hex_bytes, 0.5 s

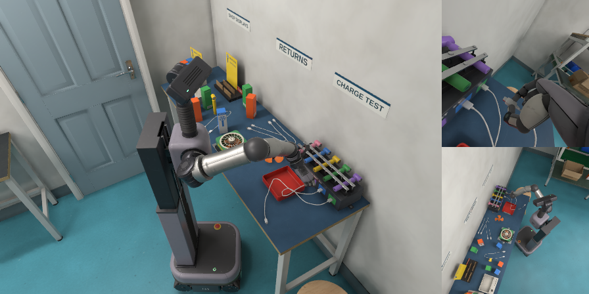R 316 1115 897, 26 96 10, 38 -1 -93, 3, tips 15 27 91, 16 48 92, 5 38 53, -8 36 46. Base. Camera 1260, -6 69 73, 100 9 0

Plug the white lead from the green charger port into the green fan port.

9D17DD9EF8117F87DDFFF800800800800800800800800800800800800800800800
